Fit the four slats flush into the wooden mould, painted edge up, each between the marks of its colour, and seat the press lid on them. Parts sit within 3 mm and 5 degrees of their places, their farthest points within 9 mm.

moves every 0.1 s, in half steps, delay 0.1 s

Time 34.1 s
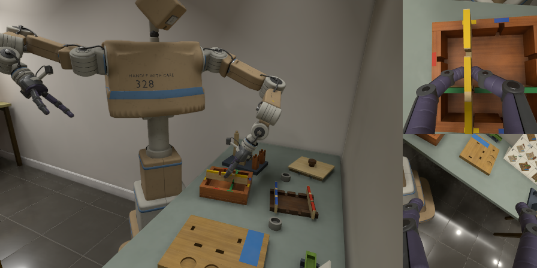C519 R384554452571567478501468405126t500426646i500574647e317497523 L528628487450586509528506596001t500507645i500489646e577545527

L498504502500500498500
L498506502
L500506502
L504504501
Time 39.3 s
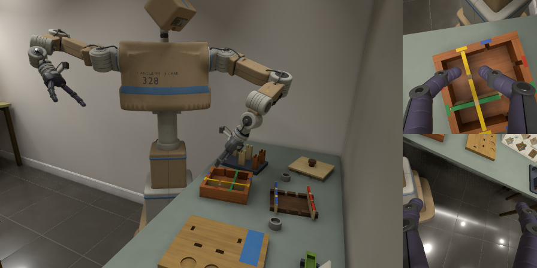C519 R372554497562567459475467409126t500426646i500574647e327497583 L520617491455586522553506585023t500520646i500480646e581538515

hold
hold
hold
hold
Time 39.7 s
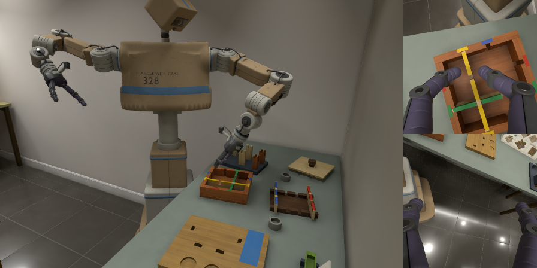C519 R372554496562567459475468409126t500426646i500574647e327497583 L520617490455586523553506585023t500520646i500480646e581538515

hold
hold
hold
hold
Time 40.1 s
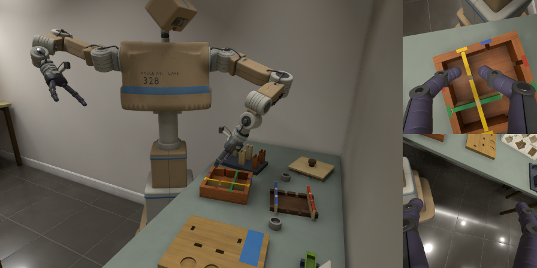C519 R372554497562567459475468409126t500426646i500574647e327497584 L520617491455586522553506585023t500520646i500480646e581538515

hold
L514498498500492500500
L532498493500482500500
L547500489502472499500
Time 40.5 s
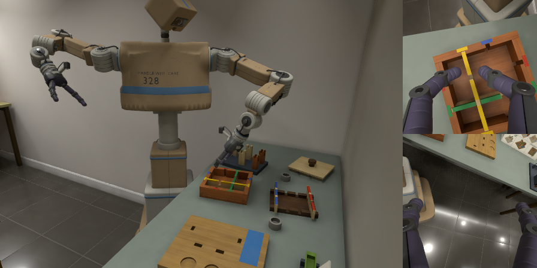C519 R372554497562567459475468409126t500426646i500574647e327497584 L521617490455586522551506586023t500520646i500480646e582538516

L557500487502466499500
L563500484501462497500
L562500482501462497500
L563502484502462499500
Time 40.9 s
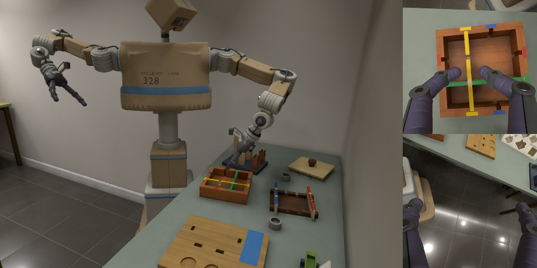C519 R372554497562567459475468409126t500426646i500574647e327497584 L532618487451587512530504595023t500520646i500480646e588537523

L560500483502462499500
L560500483501462497500
L560500483501462497500
L561500485501464497500
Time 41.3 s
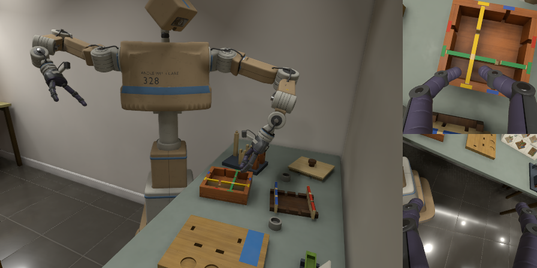C519 R372554497562567459475468409126t500426646i500574647e327497584 L547618482451587498499502600023t500520646i500480646e593535532

L563500484502462499500
L560498483502462499500
L560500483501462497500
L560500483503462497500
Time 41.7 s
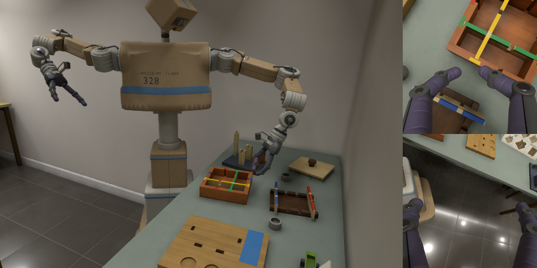C519 R372554497562567459475468409126t500426646i500574647e327497584 L558619478453588487475501597023t500520646i500480646e595534536

L560500483501462497500
L558500484501462497500
L558498482501462497500
L560500483501462497500
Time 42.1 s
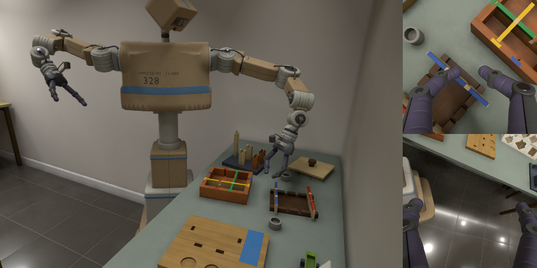C519 R372554497562567459475468409126t500426646i500574647e327497583 L573619473461589475446500584023t500520646i500480646e597534540

L560500483501462497500
L558498484501462497500
L558500482501462497500
L558500482501462497500e501498491
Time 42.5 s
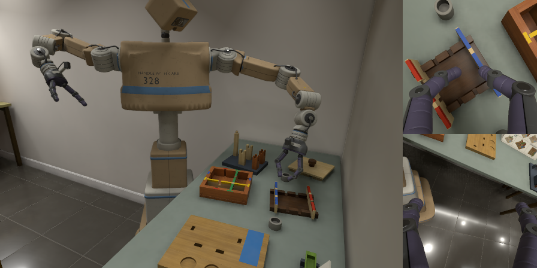C519 R372554497562567459475468409126t500426646i500574647e327497583 L585620470469590468427499568023t500520646i500480646e597534541

L558500482503462497500
L559498481503462497500
L557504485502464499500
L554522484501466497500
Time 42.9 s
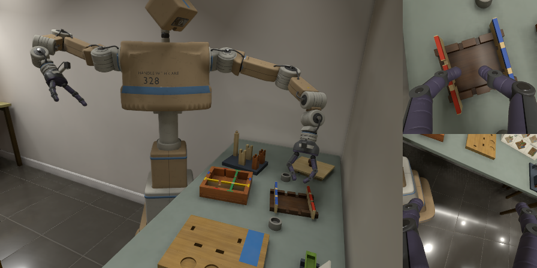C519 R372554497562567459475468409126t500426646i500574647e327497583 L599620465481591462410499543023t500520646i500480646e596534538

L547544487501470497500
L529552492501480497500
L512546497
L502526499499498498500
